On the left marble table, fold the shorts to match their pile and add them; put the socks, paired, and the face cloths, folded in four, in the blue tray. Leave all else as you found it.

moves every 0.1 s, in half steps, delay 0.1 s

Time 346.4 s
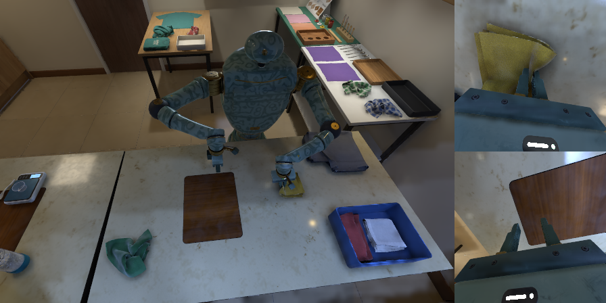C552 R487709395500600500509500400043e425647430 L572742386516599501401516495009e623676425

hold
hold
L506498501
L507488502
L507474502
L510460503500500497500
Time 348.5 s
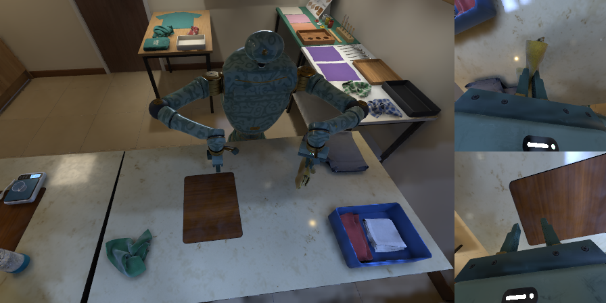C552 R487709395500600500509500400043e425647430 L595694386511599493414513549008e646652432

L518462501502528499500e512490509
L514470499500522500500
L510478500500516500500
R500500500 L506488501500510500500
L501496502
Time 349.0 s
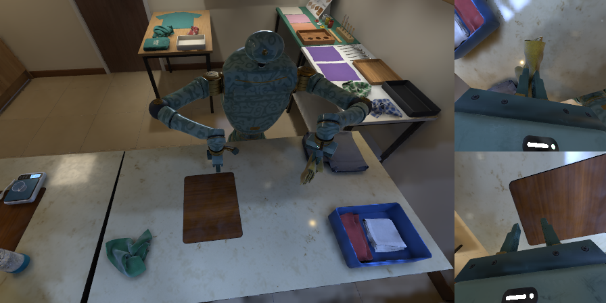C552 R487709395500600500509500400043e425647430 L598687386509599492424512563008e648650434

hold
hold
hold
B500501498
B498505490
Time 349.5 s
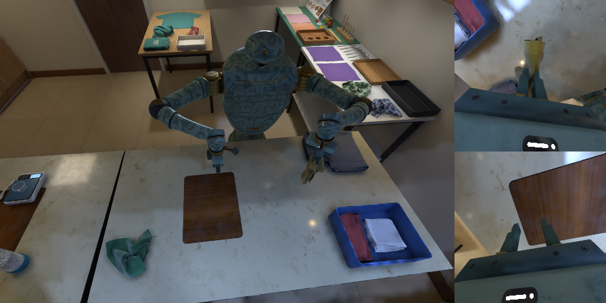C552 R487710395500600500509500400043e425647430 L598687386509599492424512563008e648650434

L501500502500502500500 B496510479
B494516467
B493522456
B491527447
B490530438
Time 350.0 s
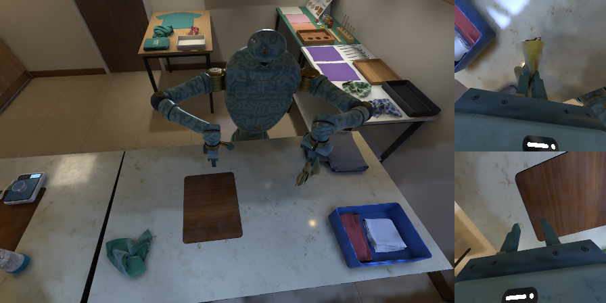C552 R481710407500600500496500400043e425647450 L590687383508599491433512573008e646650424

B489534431
B488537426
B488539422
B488539421
B488539422
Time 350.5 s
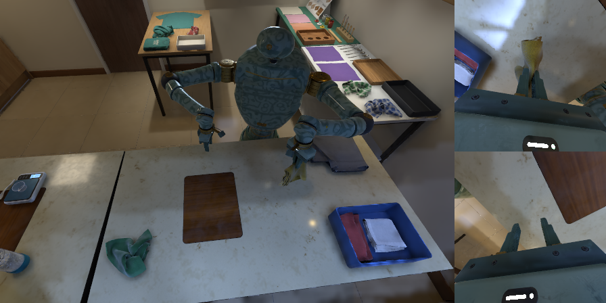C552 R473709433500600500469500405043e431647490 L572687381505599489456512589008e636650404

B488538424
B489536428
B490532434
B491528442
B492524451
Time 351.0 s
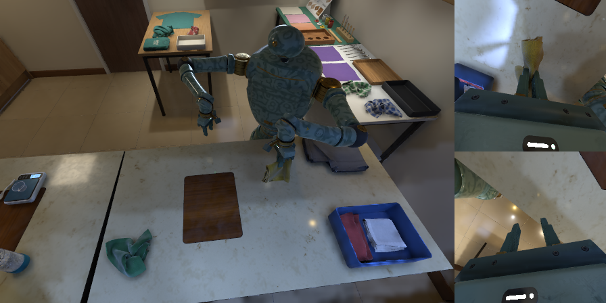C552 R473710459500600500445500416043e446647525 L554687383502599488480512597008e623650389

B493520461
B495514472
B497508483
hold
hold
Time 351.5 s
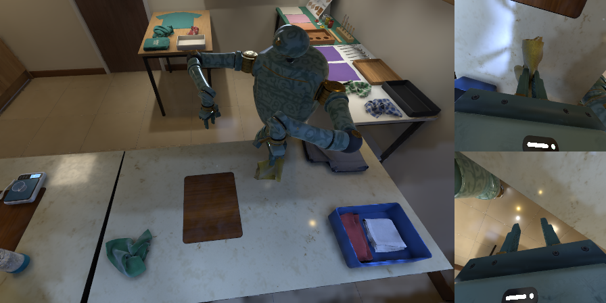C552 R474710468500600500438500422043e454647536 L548687385501599488489512599008e618650385

hold
hold
hold
hold
hold
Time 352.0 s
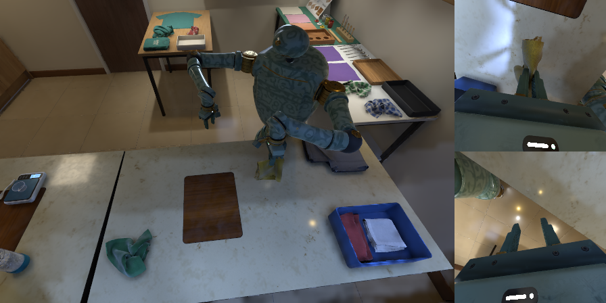C552 R474710468500600500438500422043e454647536 L548687385501599488489512599008e618650385

hold
hold
hold
hold
hold
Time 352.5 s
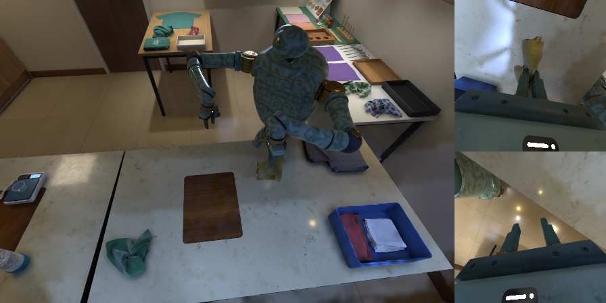C552 R474710468500600500438500422043e454647536 L548687385501599488489512599008e618650385

hold
L503498500
L516498495
L533496490
L554494485497502500500
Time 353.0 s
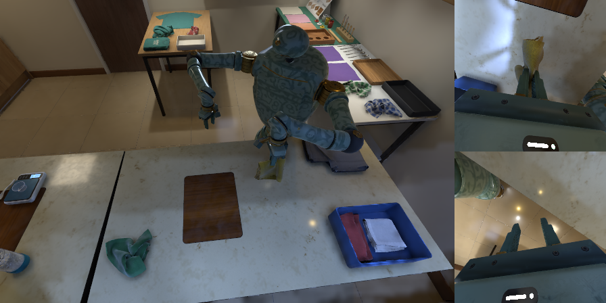C552 R474710468500600500438500422043e454647536 L551687384501599488489512599008e619650385

L569492479
L581490472496502498500
L589490469496502498500
L593492468496502498500
L592492466496502498500e583512518
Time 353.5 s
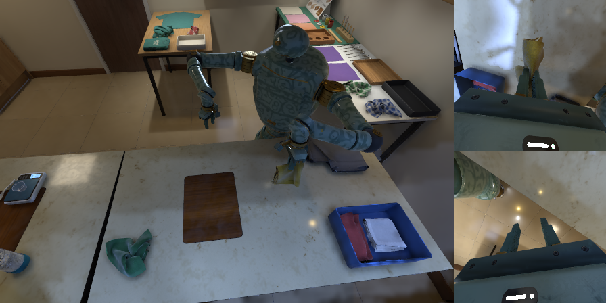C552 R474710468500600500438500422043e454647536 L570685377501599484490516598008e637649385

L591492465496502498500
L591494462496502498500
L590494463494502499500
L590494463494502499500
L590496463494502499500
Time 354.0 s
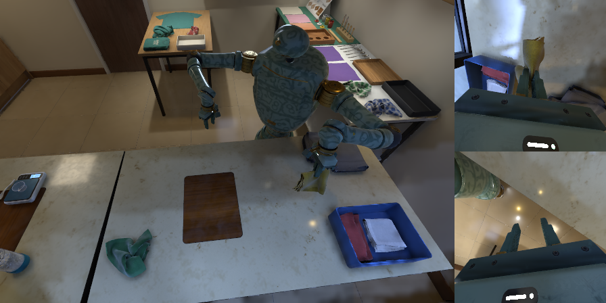C552 R474710468500600500438500422043e454647536 L597683366501598481491519598008e663652393

L590498460493502498500
L590498460493500498500
L590496460493500498500
L592496459492500499500
L592498459492500499500
